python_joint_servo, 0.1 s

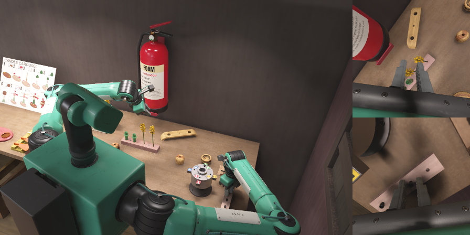R joints 69 55 -81 104 -104 85 -25, 564 -301 30, 0 0 -100, 96 -27 1, 19. L joints 84 50 -71 122 -117 89 19, 591 192 269, 57 -7 -82, -64 -65 -40, 19. Torso joints 656. Base. Camera -334 -578 1085, 68 44 -58, 56 -83 3
right.servo_j([1.202, 0.952, -1.416, 1.811, -1.821, 1.476, -0.444])
right.gripper.move(0.019)
left.servo_j([1.472, 0.865, -1.233, 2.137, -2.040, 1.553, 0.326])
left.gripper.move(0.019)
torso.move(0.656)
base.move(0.000, 0.000, 0.000)

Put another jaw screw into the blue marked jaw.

right.servo_j([1.201, 0.953, -1.416, 1.811, -1.820, 1.476, -0.445])
right.gripper.move(0.000)
